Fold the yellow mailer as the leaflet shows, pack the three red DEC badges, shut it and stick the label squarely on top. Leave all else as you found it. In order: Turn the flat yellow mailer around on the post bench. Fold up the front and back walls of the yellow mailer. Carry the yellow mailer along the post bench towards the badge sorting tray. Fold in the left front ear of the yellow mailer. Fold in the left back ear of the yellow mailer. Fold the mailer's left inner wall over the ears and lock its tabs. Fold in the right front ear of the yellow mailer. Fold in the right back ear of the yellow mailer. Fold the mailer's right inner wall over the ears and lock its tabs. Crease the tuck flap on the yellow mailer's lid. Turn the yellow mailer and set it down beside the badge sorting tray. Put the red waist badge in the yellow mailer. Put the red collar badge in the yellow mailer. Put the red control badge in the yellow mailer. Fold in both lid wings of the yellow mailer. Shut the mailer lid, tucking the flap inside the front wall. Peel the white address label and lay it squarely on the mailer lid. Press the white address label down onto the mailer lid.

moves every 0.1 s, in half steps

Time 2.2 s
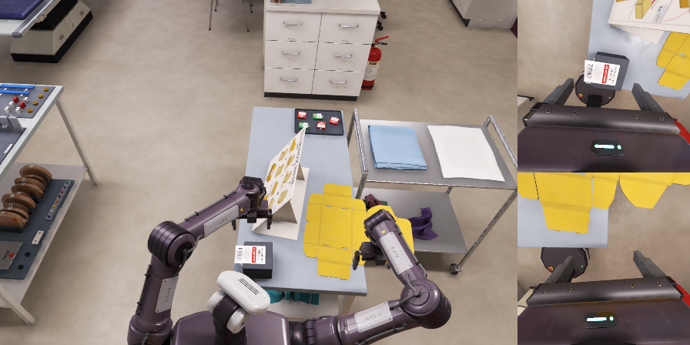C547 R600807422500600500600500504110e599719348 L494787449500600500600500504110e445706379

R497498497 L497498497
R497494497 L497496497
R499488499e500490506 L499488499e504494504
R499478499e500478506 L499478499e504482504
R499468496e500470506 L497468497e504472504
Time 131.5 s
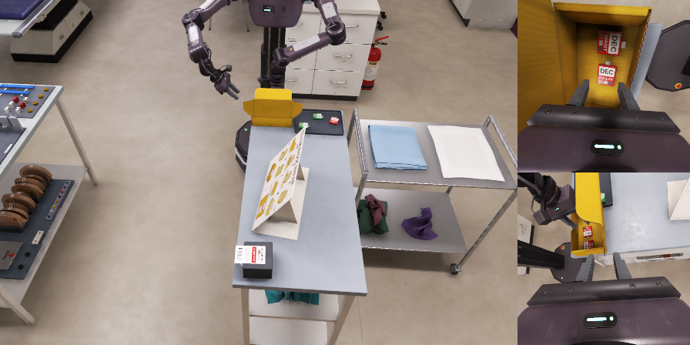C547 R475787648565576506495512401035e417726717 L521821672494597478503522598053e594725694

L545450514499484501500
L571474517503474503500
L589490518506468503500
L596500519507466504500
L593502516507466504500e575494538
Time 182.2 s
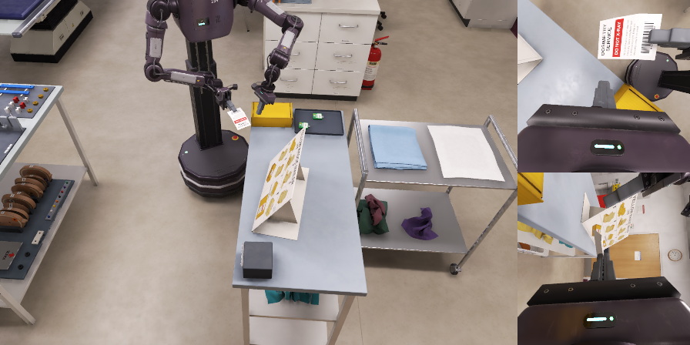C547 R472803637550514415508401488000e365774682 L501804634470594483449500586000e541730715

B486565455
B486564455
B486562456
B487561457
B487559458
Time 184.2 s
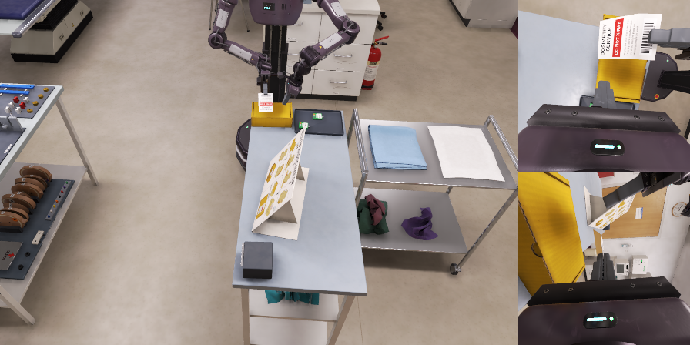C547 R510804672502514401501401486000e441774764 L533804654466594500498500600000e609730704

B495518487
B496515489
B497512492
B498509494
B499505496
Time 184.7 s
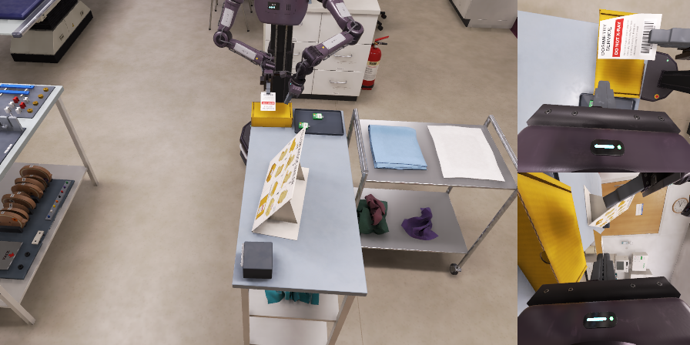C547 R513803673498514401500401486000e448774769 L535804655466594501501500600000e614730702

hold
hold
R497514503 L462510507500500492500
R500532503 L428520510498500482500
R499538501 L414524510498502479500
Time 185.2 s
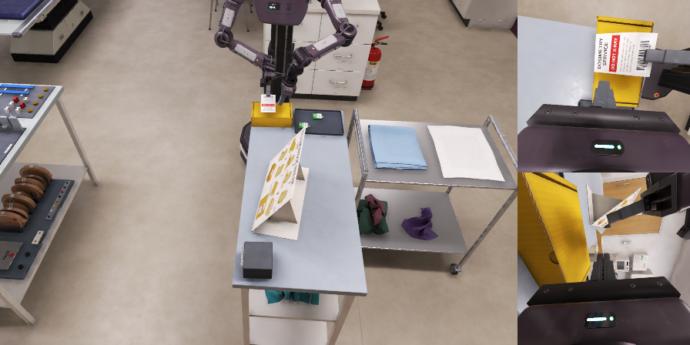C547 R513808673498514401500401486000e449775770 L525807656474597500502500600000e605731699

R497536500 L419522510500502480500e391480471
R499536501 L446514509500500486500e418478481
R501534504 L476504504499500493500e456490493
R504526510500500500500 L496502504
R506520514
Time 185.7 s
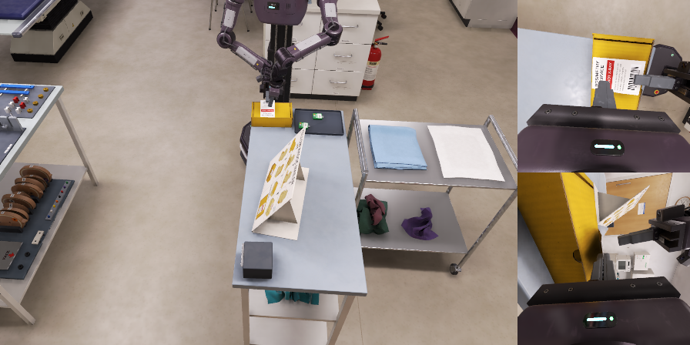C547 R512817674498514401500401486000e453776770 L515810657483598501502500600000e588728695

R503516517
R499512518
R499506513
hold
L500498503
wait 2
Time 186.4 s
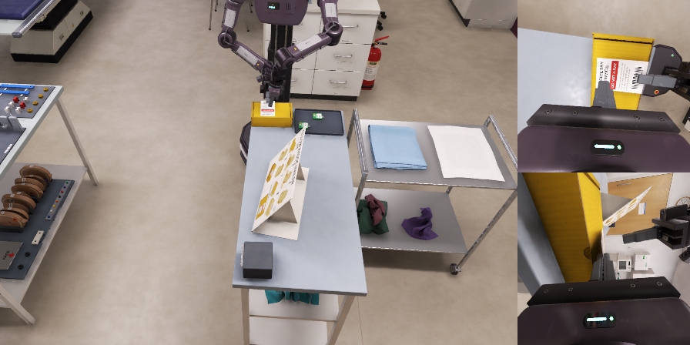C547 R513820677498514401500401486000e454776772 L515810657482598501502500600000e588728695

hold
R501498501
hold
R501498501
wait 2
R500496503499502499512 L493520501499500496500
R500494503 L484542501500500492500
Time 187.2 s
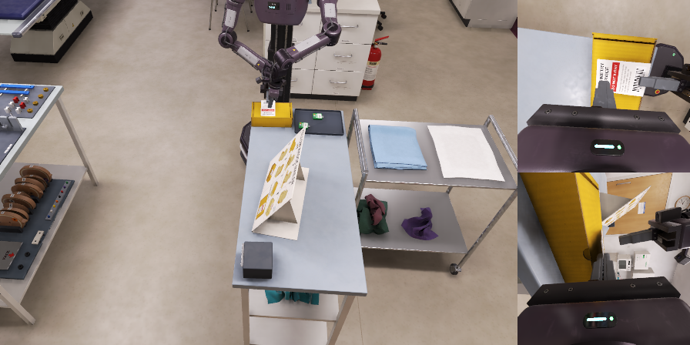C547 R513819677497514401499401486000e455777772 L514813657485599500503500600000e586728695

R499496501500500500500 L482550502499498490500
L482548502499500490500
L489540503500500494500
L496528501
R503498503 L503516503
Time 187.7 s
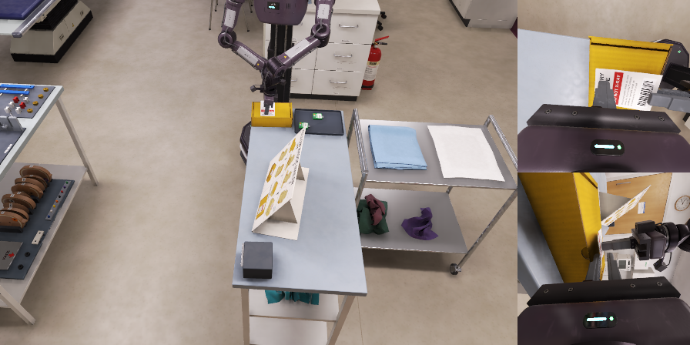C547 R513819677498514401499401486012e454776772 L510823657490599500502500600000e575731697

hold
L503516503
hold
hold
R501498501
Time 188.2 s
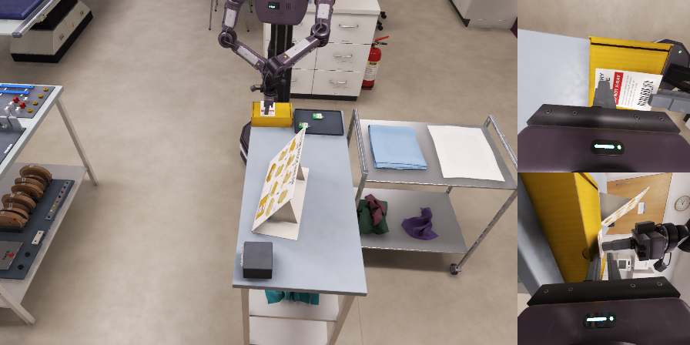C547 R513819677498514401499401486012e455776772 L510823657490600500502500600000e574731697

R500496514
R500496528
R500496534
R499492533e493502530 L503512503
R486484528e482498533 L501494507
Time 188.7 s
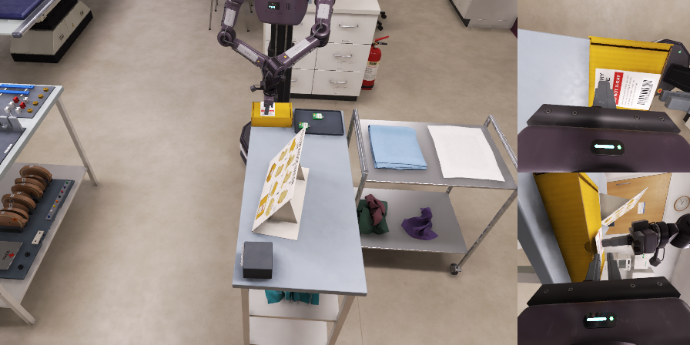C547 R513817685498514401499401486012e453777777 L510823657490600500502500600000e574731697

R476474527e468492533 L503478514
R470468527e463488534 L502480533
R469468531e463486528 L502498549
R469468531e463484520 L502516544
R470472527e468484524 L502522527
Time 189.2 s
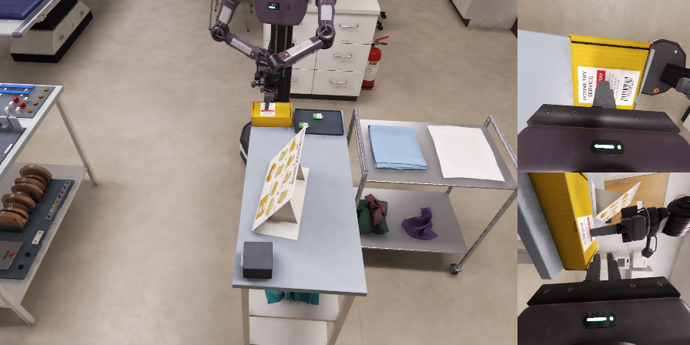C547 R505810692498514401499401486012e443773785 L511822665490599500502500600000e581733697

R477478520e476486527 L503518511
R485484513e485490521 L503514506
R493492507
hold
R500500500
L501508507
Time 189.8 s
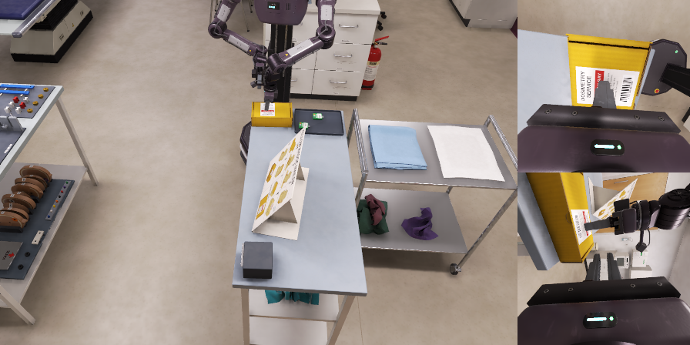C547 R501806695498514401499401486012e439771790 L511823666490599499502501600000e581734697

L503490511
L503474520
L502480533
L500500545
L503518540
